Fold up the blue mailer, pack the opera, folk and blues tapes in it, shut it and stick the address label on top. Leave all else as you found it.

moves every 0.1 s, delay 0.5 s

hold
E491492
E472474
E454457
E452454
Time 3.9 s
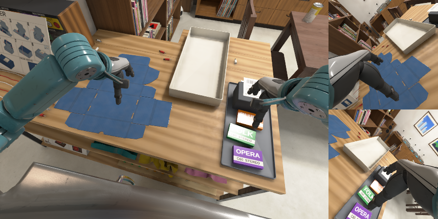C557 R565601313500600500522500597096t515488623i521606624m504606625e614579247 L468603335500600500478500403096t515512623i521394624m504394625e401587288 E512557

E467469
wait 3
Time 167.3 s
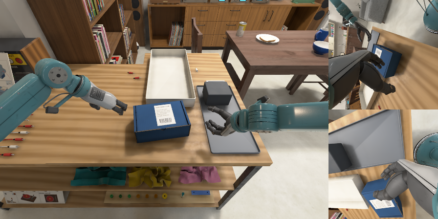C546 R545620352449526582513597478049t515515624i521579625m504579625e611545281 L450610352489589544402483510069t515496625i521411625m504411626e394577280 E500546

done
